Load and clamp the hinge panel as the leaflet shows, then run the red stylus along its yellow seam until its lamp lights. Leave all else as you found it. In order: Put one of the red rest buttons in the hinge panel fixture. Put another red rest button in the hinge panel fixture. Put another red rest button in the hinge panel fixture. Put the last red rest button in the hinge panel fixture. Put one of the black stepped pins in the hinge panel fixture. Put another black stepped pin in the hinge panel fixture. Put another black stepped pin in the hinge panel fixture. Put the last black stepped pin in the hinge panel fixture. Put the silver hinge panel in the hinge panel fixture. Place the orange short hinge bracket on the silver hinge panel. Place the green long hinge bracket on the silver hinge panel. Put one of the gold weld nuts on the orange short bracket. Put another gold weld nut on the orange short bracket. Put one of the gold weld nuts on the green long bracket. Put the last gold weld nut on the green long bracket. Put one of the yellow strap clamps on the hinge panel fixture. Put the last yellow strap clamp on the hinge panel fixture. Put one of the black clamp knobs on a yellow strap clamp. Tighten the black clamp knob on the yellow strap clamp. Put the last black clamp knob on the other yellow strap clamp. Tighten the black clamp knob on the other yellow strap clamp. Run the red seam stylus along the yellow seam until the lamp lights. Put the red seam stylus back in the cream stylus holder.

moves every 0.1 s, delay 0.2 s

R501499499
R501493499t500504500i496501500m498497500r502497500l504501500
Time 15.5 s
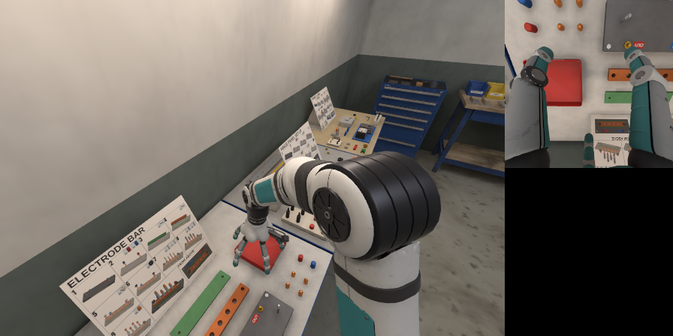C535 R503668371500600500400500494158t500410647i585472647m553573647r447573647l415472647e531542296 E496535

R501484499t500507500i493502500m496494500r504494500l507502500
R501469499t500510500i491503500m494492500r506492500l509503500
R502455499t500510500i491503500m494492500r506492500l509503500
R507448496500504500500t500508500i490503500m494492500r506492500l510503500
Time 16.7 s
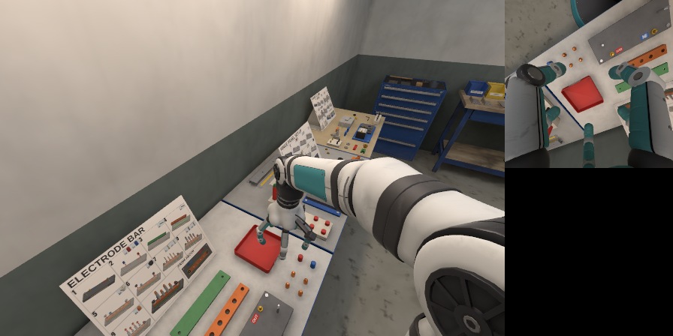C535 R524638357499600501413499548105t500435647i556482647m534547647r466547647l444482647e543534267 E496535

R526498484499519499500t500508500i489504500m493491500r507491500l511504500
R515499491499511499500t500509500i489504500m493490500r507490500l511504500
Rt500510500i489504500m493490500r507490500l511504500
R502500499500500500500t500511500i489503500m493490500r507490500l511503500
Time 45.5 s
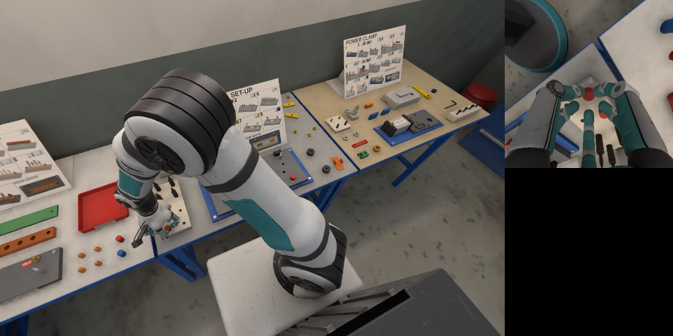C555 R422691321500600500459500591033t500476646i523493646m514520647r485520646l476493647e479547300 E477555

R501504500t500504500i496501500m497496500r503497500l505502500
Rt500504500i496501500m497496500r503497500l505502500
Rt500504500i496501500m497496500r503496500l505502500
Rt500504500i495502500m497495499r502496500l506502499
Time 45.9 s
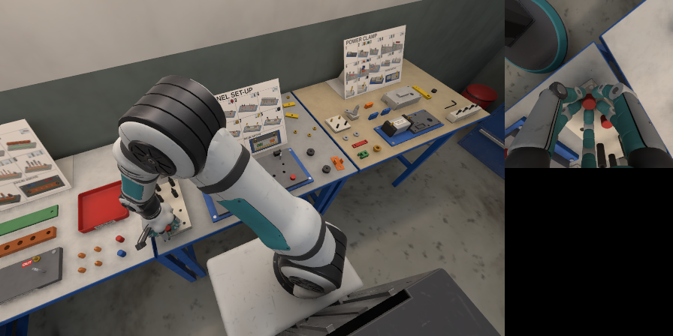C555 R422696321500600500459500591025t500480646i520494646m512516647r487517646l481494647e476549301 E477555

Rt500499500i495502500m500499499r502496500l501500499
Rt500501499i498501499m498497498r501498499l504501498
R502498499t500505497i494502496m495493496r504495496l509503495
R502491499t500509496i490503493m492490494r506492494l513504493
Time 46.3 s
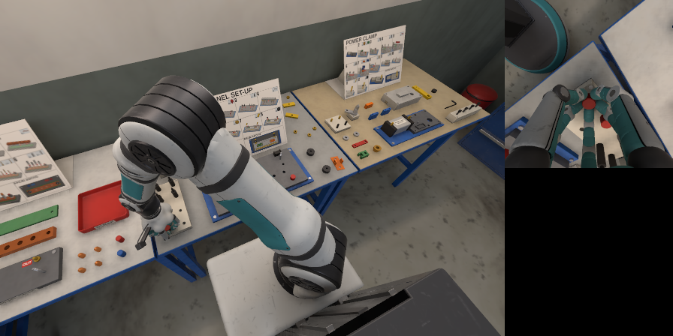C555 R422696321500600500459500591020t500482647i517495648m511514647r490514647l483495648e476550301 E477555

R502482500t500506497i491503495m494492495r505494496l511504494
R506473504
R512469510i492502496l510503495
R522475520
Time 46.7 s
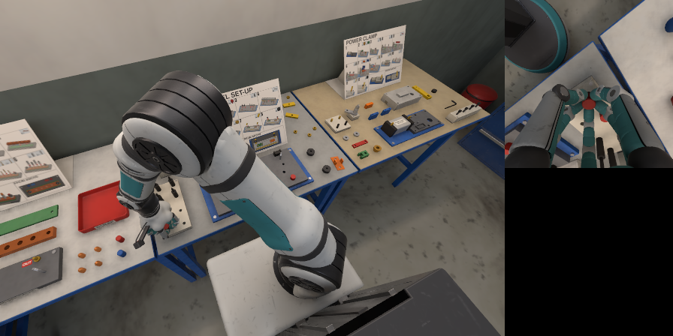C555 R422691321500600500459500591017t500483646i516495646m510513647r490514646l484495647e479547300 E477555

R532484528
R537491532
R538494534t500506497i490502495m494492495r505493496l511504494
R538495534t500507496i489503494m493491494r506492495l513504493
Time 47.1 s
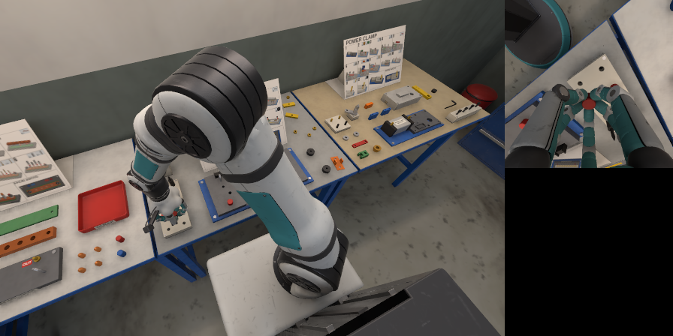C555 R432682331500600499459500591017t500483646i516495646m510513647r490514646l484495647e489541301 E477555

R538495534t500508496i488503493m492490493r507491494l514504492
R538494534
R538494534
R538495534l513504493
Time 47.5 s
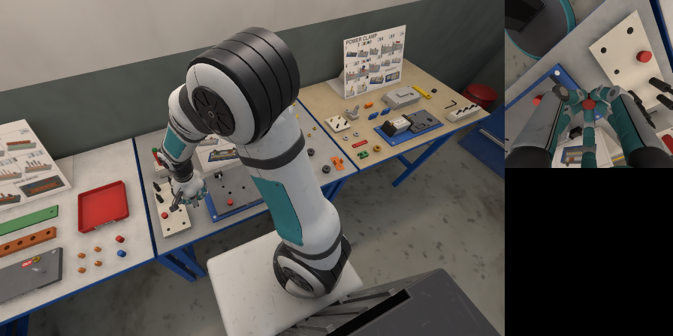C555 R448681346499600499459501591017t500483646i516495646m510513646r491513646l485495647e497538306 E477555

R538497533
R533503528
R525511522
R515516513
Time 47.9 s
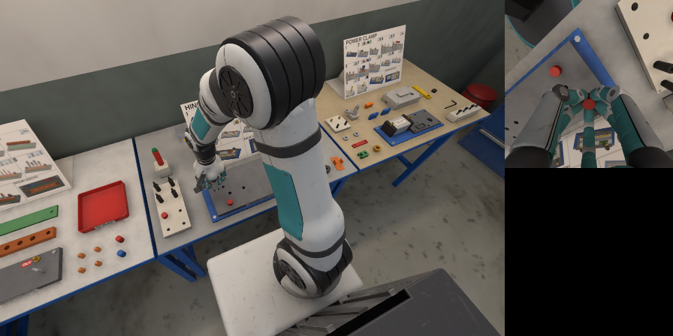C555 R464679360499600499459500591017t500483646i516495646m510513646r491513646l484495647e504537310 E477555

R507516506
R503510501
hold
hold
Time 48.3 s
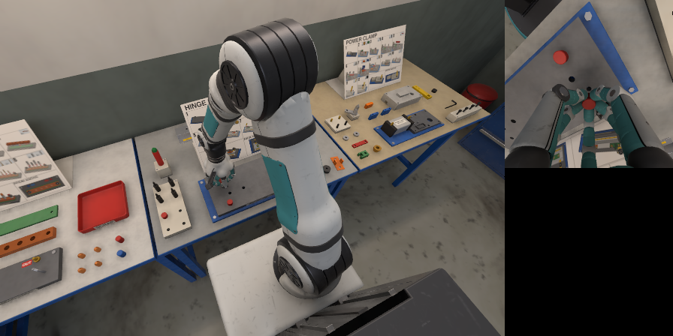C555 R469686365500600499459501591017t500483646i516495646m510513646r491513646l484495647e504540317 E477555

hold
R501503500
R501508500501500500500
R501510500
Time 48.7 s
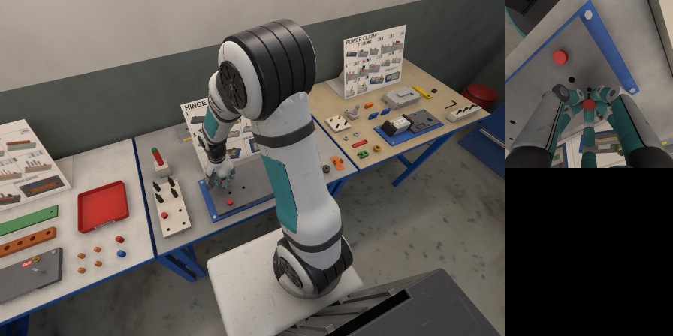C555 R469686365500600500459500591017t500483646i516495646m510513646r491513646l484495647e504541317 E477555

R501510499
R501509499
R501508500
R501508500
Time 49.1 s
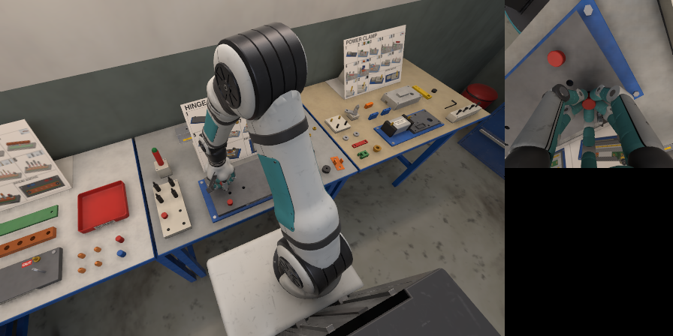C555 R469691365500600500459500591017t500483646i516495646m510513646r491513646l484495647e502543320 E477555

R502507499
R501504499
hold
hold
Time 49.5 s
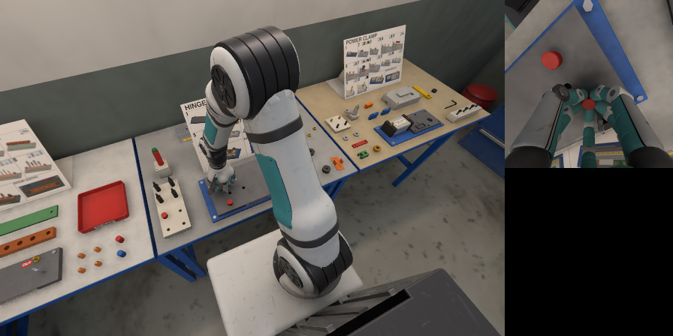C555 R469694365500600500459500591017t500483646i516495646m510513646r491513646l485495647e500545322 E477555

Rt500506497i491502495m495493496r505493496l510503495
R502498500t500502500i497501499m498497499r502498499l504501499
Rt500499500i501500500m500501500r500501500l499500500
R501499499
Rt500499499i500500499m500501499r499501499l499500499
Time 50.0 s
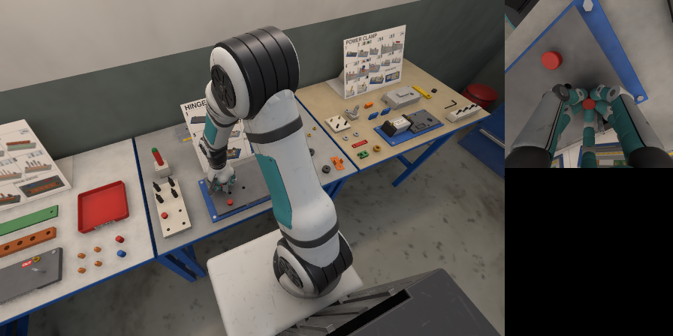C555 R469694365500600501459500591018t500483647i517494647m510514647r490514646l484495648e500545322 E477555

Ri501500499
Rt500497500i503499500m502502500r498502500l497499500
Rt500495500i505498500m504505500r497504500l493497499
R501497500r497504501l494498500
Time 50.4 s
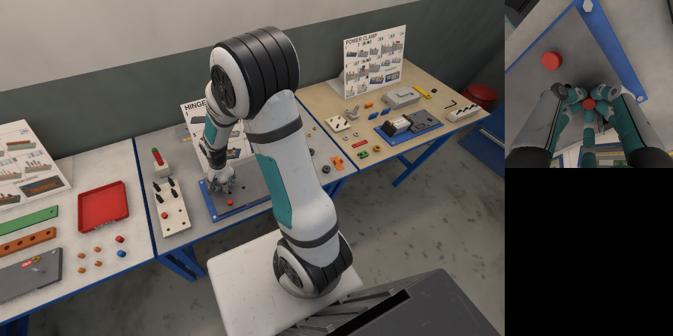C555 R469694365500600501459500591021t500481646i518494646m511515646r489515646l482494647e500545322 E477555

R501490500l496499500
R501480499
R498468497
R493461495t500499501r499501500
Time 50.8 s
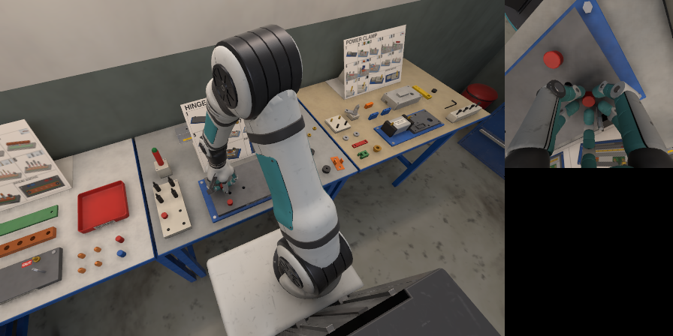C555 R469692365500600501459499591031t500476646i522493646m514519646r486519646l477493647e501544321 E477555

R481470488i501500501
R469486481
R460499476
R456506474
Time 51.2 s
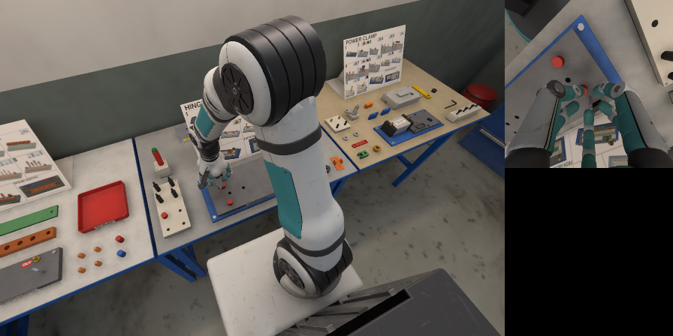C555 R462679362500600501459499591033t500475647i523492647m514520646r486520647l477493647e505538312 E477555

R455509473
R456509472
R456508472
R455508473
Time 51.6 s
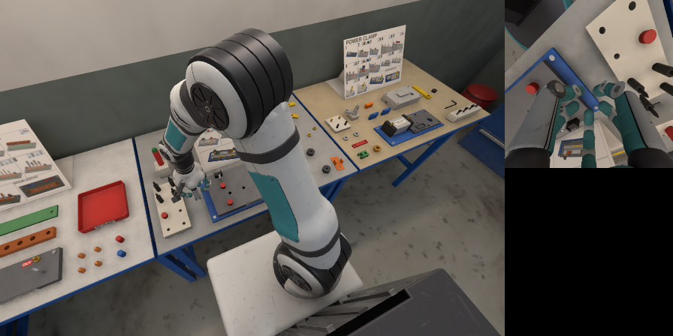C555 R444682351501600501459500591033t500475647i523492647m514520646r486520647l477493647e496540309 E477555

R455509473
R458508474
R468506479
R479504486
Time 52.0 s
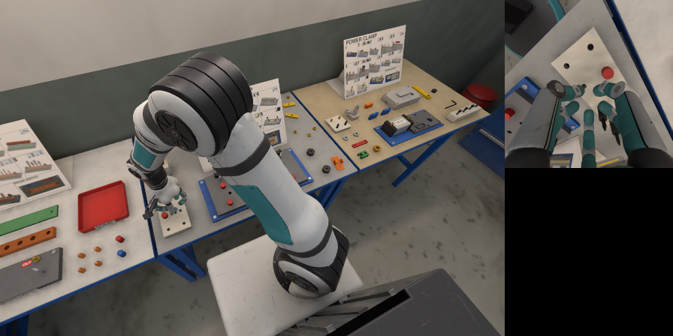C555 R424686339501600501459500591033t500475647i523492647m514520646r486520647l477493647e485545307 E477555

R490501494
hold
hold
hold
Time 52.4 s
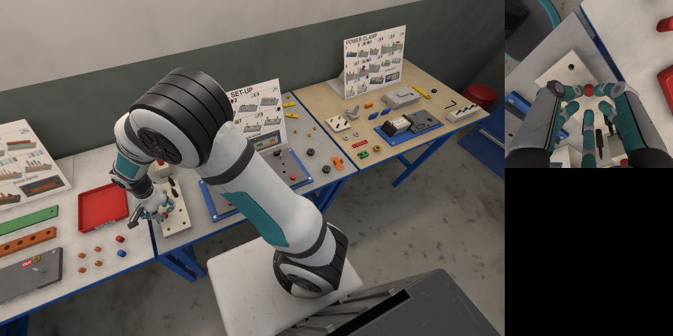C555 R416687334500600501459500591033t500475647i523492647m514520646r486520647l477493647e479549305 E477555

R501504499
R501509499
R501515499
R502518499t500502500i497501500m499499500r501499500l502500500
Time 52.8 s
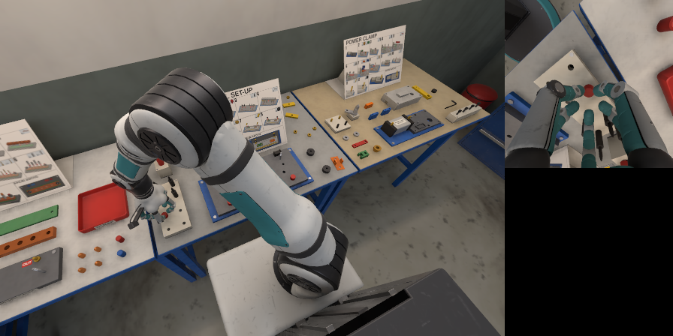C555 R416689334500600500459500591033t500475647i523492647m514520646r486520647l477493647e478549305 E477555

R502515499t500506500i494502500m497496500r503496500l505501500
R502509499
R501504499t500506500i494502499m497496500r503496500l505502500
Rt500506500i494502499m497496500r503496500l505502500
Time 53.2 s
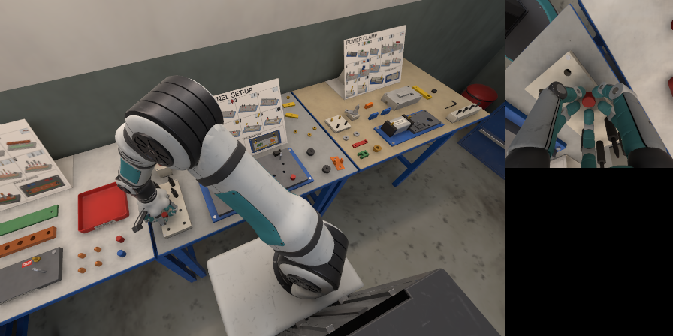C555 R416696334500600500459500591028t500479647i520493647m513518647r487518647l479493647e475553306 E477555

Rt500506500i494502500m497496500r503496500l505502500
Rt500501500i499500500m497496500r500499500l503501500
Rt500504498i496501498m498497498r503496498l504501498
Rt500507496i491503495m495493495r506492495l509503495
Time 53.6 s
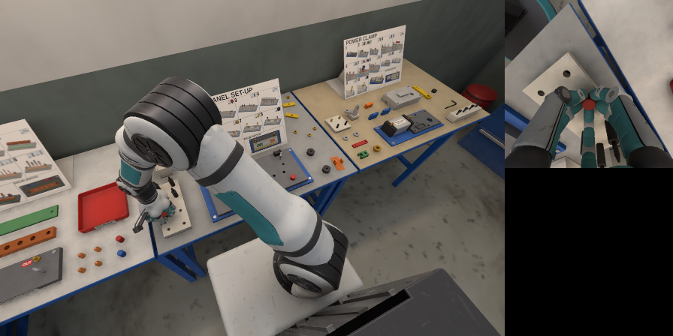C555 R416696334500600500459500591019t500484648i516495648m511515647r489515648l483495648e474554307 E477555

R502498500t500510494i487504492m493490492r508489492l513504492
R502490500t500510494
R503480501
R509471504t500509495
R518468508499500500500
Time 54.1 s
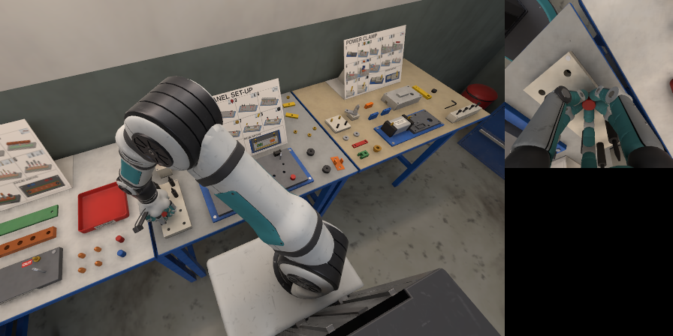C555 R416695334500600500459500591017t500485647i515495647m510514646r490515646l484495647e475553306 E477555

R532476515
R543487521
R549494524
R550496524
